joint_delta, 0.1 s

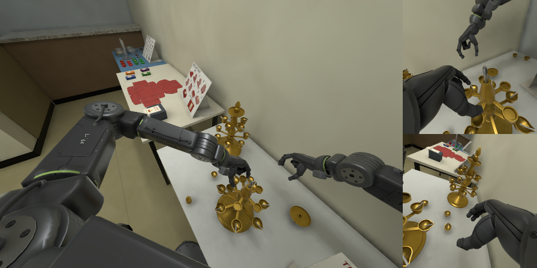R joints 73 69 -87 116 76 -41 29, 482 -204 972, -11 23 -97, 91 42 0, 50, tips 13 8 105, 20 70 105, 5 70 105, -9 34 56, -18 33 50. L joints 83 39 -102 124 57 -36 65, 380 -40 982, -30 -35 -89, -74 67 -2, 35, tips 12 -7 104, 13 -72 105, 6 -37 62, -9 -34 55, -18 -33 50. Torso joints 771. Base. Camera 130 25 1442, 66 22 -72, 32 -95 0

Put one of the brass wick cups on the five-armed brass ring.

R493499503498496502500501i500500500m500500500r500500499l501500499 L572516446465650552276500t500500500i500500500m500500499r500500500l500500500 T503 B500500500
